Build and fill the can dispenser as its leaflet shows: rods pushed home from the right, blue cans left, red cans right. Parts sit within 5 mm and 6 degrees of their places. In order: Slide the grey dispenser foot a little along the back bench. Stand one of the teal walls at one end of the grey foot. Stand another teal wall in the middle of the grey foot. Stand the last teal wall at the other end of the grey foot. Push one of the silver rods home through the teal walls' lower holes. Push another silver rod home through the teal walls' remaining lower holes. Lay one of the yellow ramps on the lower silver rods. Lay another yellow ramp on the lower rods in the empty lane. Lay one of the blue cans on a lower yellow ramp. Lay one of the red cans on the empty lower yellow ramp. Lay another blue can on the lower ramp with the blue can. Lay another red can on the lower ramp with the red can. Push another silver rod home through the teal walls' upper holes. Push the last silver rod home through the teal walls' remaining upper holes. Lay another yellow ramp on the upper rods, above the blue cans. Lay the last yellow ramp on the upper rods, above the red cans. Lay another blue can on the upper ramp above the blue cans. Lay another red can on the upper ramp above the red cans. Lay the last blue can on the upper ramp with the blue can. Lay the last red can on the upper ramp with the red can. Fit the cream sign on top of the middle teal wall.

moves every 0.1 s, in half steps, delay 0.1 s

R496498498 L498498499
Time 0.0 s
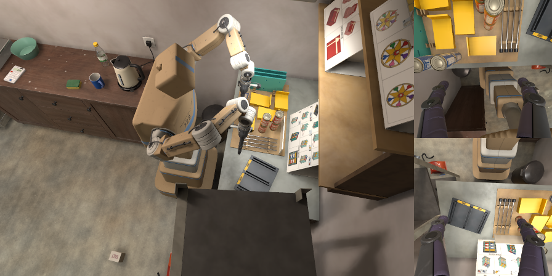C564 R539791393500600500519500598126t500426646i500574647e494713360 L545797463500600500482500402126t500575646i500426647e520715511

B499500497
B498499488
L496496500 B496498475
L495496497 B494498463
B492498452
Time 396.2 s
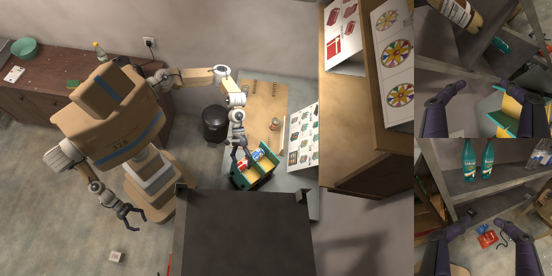C564 R404851293568552449443494418040t500471646i500528647e322798372 L537776349510552415438570536065t500541646i500460646e511748461

L561480445478504531500
L565486463477498529500
L570488481475492528500
L569492505472488524500
L565494526471484521500
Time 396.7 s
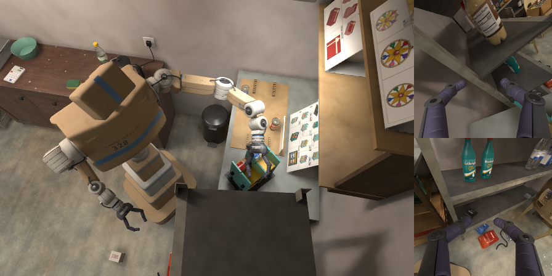C564 R404851293568552449443494418040t500471646i500528647e322798372 L555772339498533406421557522065t500541646i500460646e513749443

L561498544472482520500
L556500557471480517500
L551504568470478514500
L549508576471476513500
L547512584470474510500e479552552
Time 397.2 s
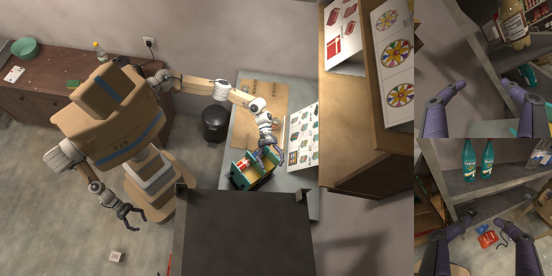C564 R404851294568552449443494418040t500471646i500528647e322798372 L571772352510509401411545495065t500541646i500460646e512756446

L543514589470474510500
L540518594471472508500
L539522596472472506500
L537526597474472507500
L533530599474470507500
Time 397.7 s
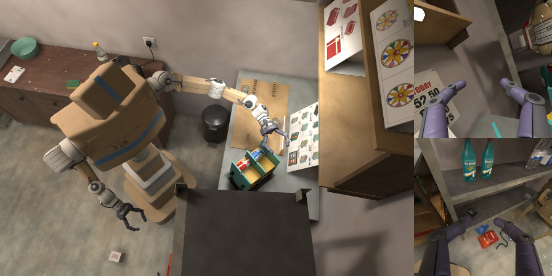C564 R404851294568552449443494418040t500471646i500528647e322798372 L584777377534487407413533464065t500541646i500460646e505769458

L530534600476468508500
L527538598479468507500
L524542599479466505500
L519542597481466506500
L513546594483464507500
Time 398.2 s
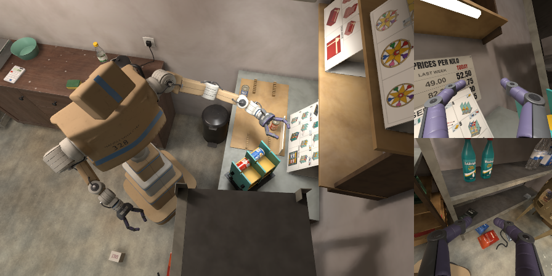C564 R404851294568552449443494418040t500471646i500528647e322799372 L593787404559473424426518436065t500541646i500460646e496780462

L507550593485464508500
L498554593488462510500
L491554589491462509500
L481558587493462510500
L474560583493464510500
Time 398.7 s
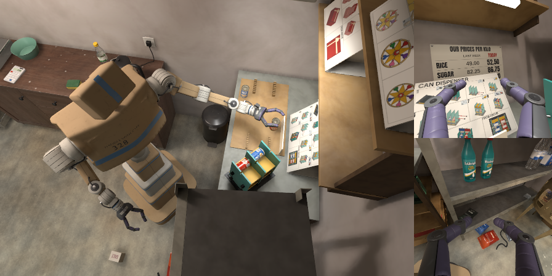C564 R404851294568552449443494418040t500471646i500528647e322799372 L594802430582472450450505414065t500541646i500460646e485790464

L464560580496464509500
L456560579497464510500
L448558572500468509500
L442560572500470509500
L438558570500472509500e447520498
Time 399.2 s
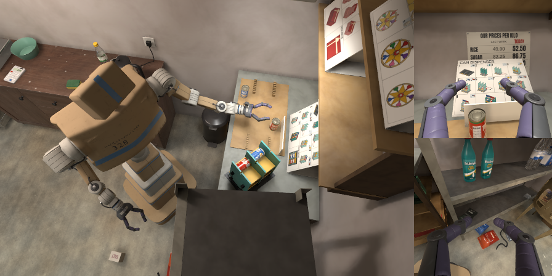C564 R404851293568552449443494418040t500471646i500528647e322799372 L584819452595479478477500403065t500541646i500460646e469799464

L436558566500472509500e450516497
L433558563500474509500
L432558560500476509500
L428558560500478509500
L426558559500480509500
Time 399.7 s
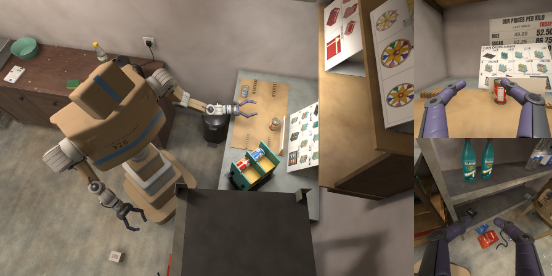C564 R404851294568552449443494418040t500471646i500528647e322798372 L567836470599488500500499400065t500541646i500460646e455803464

L426558555500480509500
L425558552500480509500
L429552547500484509500
L435548541498486508500
L451536531499488506500
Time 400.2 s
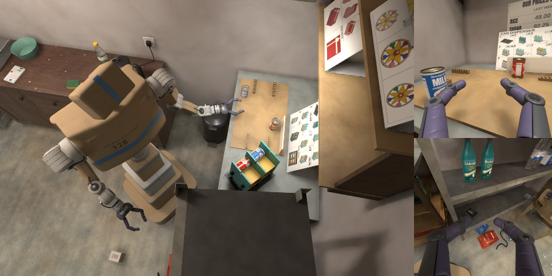C564 R404851294568552449443494418040t500471646i500528647e322798372 L548851484599497516516500401065t500541646i500460646e446805461

L468522520500492504500
L482510509
L492502503
hold
hold
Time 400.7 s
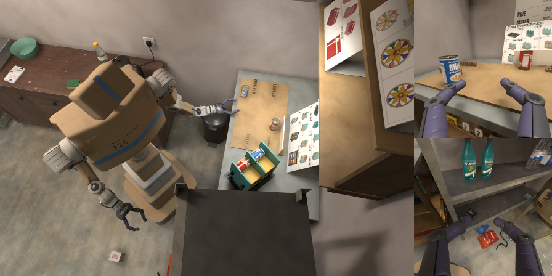C564 R404851294568552449443494418040t500471646i500528647e322798372 L542856488598500521521500402065t500541646i500460646e444806460

hold
hold
L501496498
hold
hold
L500498500
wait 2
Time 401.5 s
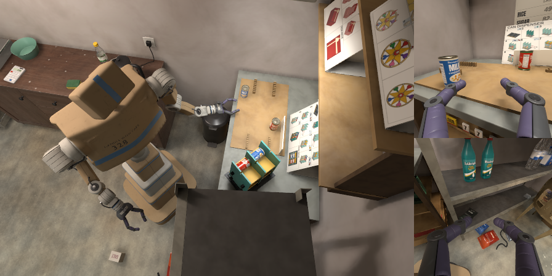C564 R404851294568552449443494418040t500471646i500528647e322798372 L542856488598500521521500402065t500541646i500460646e444806460

B503502505
B511509519
B522517537
B528521548
B528522549
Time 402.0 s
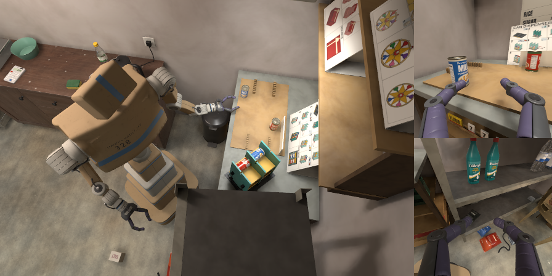C564 R414851294571552452447495415040t500471646i500528647e329798367 L542855496597499526526500403065t500541646i500460646e446806462

B522517539
B513509522
hold
hold
hold
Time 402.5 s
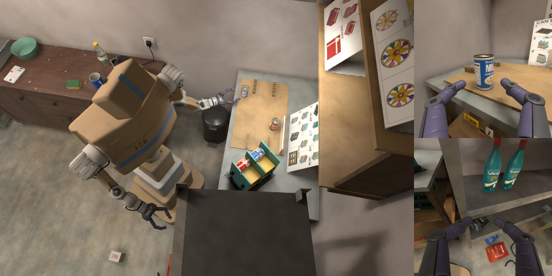C564 R439851296576552461457494410040t500471646i500528647e344798359 L543856511593500537537500407065t500541646i500460646e450806467

hold
hold
hold
hold
L518496504
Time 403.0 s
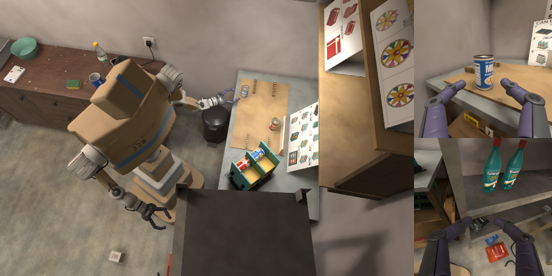C564 R439851296576552461457494410040t500471646i500528647e345798359 L543856511593500537537500407065t500541646i500460646e450806467

L541496512
L555496516
L553498515
L540498513499498502500
L529498510
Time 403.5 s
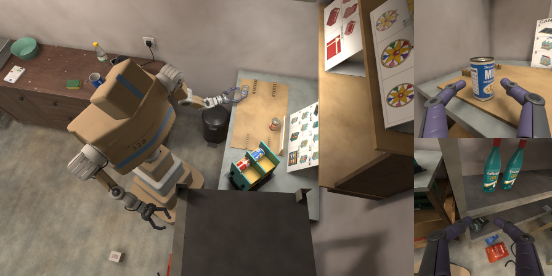C564 R438851296576552461457494410040t500471646i500528647e344798359 L552856514593499537537500407065t500541646i500460646e463804468

hold
hold
hold
hold
L500496500
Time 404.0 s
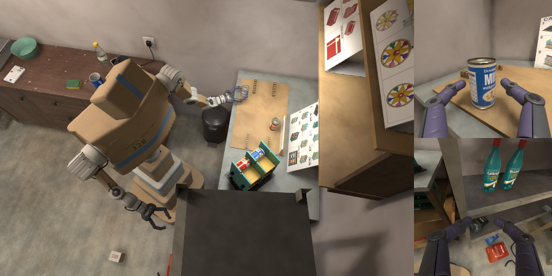C564 R438851296576552461457494410040t500471646i500528647e344798359 L556856515593500537537500407065t500541646i500460646e468803469

Lt500495499i500505500
hold
Lt500495500
Lt500495500i500505500
Lt500495500i500505500
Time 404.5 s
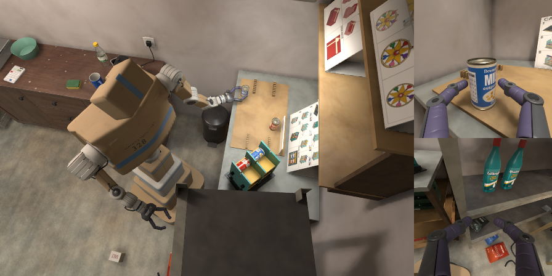C564 R438851296576552461457494410040t500471646i500528647e344798359 L557856515593500537537500407055t500536646i500464646e468803469

Lt500495500i500505500
Lt500495500i500500501
Lt500489498i500516497
Lt500478493i500534488
Lt500470488i500546479
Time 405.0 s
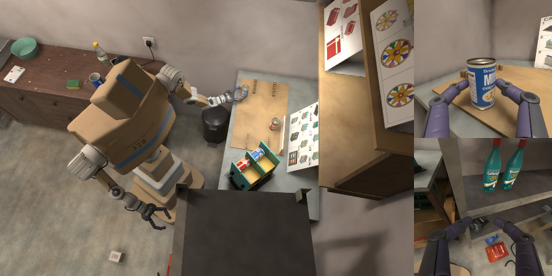C564 R438851296576552461457494410040t500471646i500528647e344798359 L557856515593500537537500407045t500530646i500468647e468803469

hold
Lt500469487i500546478
L498494499
L497480501t500469488
L497462501
L496458498
L497464496
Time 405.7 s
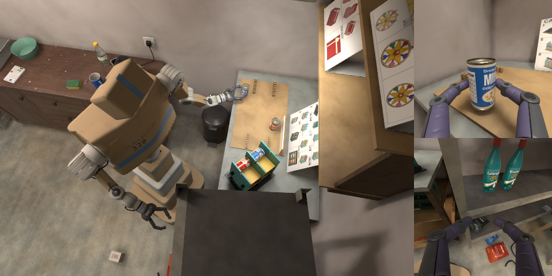C564 R438851296576552461457494410040t500471646i500528647e344798359 L557852516593500537537500407044t500529645i500469646e462804470

L497478496
hold
hold
hold
hold
hold
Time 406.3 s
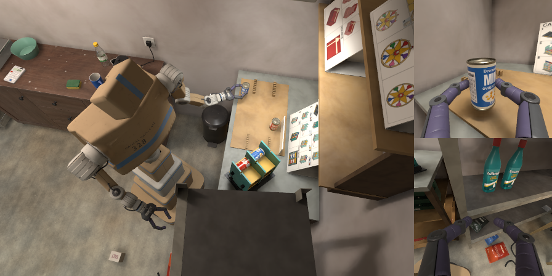C564 R438851296576552461457494410040t500471646i500528647e344798359 L556849515593500537537500407044t500529645i500469646e456804471

hold
L496496500
hold
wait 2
L506490483507506504500
L513486466514510507500
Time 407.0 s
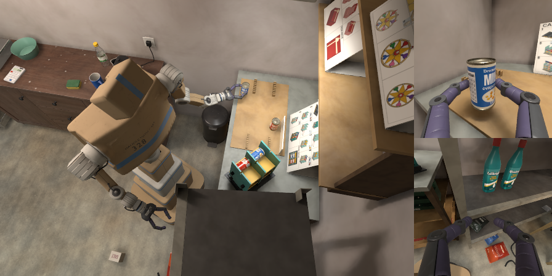C564 R438851296576552461457494410040t500471646i500528647e344798359 L556849515593500537537500407044t500529645i500469646e456804471

L516482450520516510500
L517478439523520512500
L517476435523524512500
L514476431524528510500
L511476429526530506500e488486537
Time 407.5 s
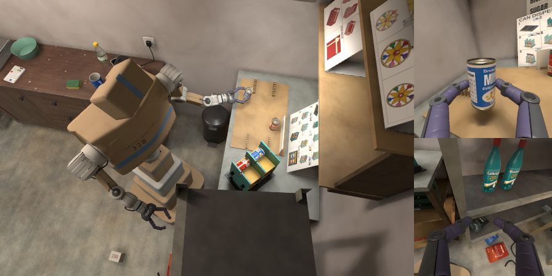C564 R438851296576552461457494410040t500471646i500528647e344798359 L561845502597504524522519404044t500529645i500469646e451804474

L508476430524530501500
L504476433523532498500
L502476434524532496500
L496478436524532496500
L495478439522530496500
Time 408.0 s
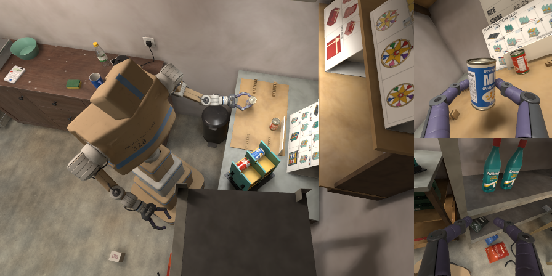C564 R438851296576552461457494410040t500471646i500528647e344798359 L563840483600504497496541409044t500529645i500469646e449800482

L494478441524530496500
L491478442526530497500
L490478444526528497500
L488478447526528497500
L487476449527528500500
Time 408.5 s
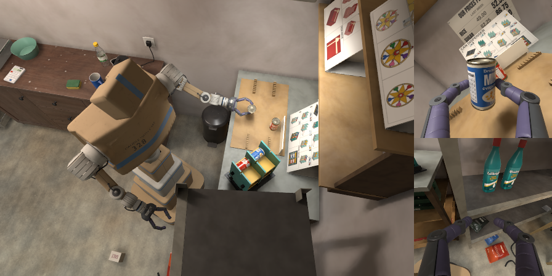C564 R438851296576552461457494410040t500471646i500528647e344798359 L561835467596505472475560424044t500529645i500469646e449795491

L487476451529528501500
L486476453528526503500
L486476453528526503500
L486474453528526503500
L488474452530526504500e536452540
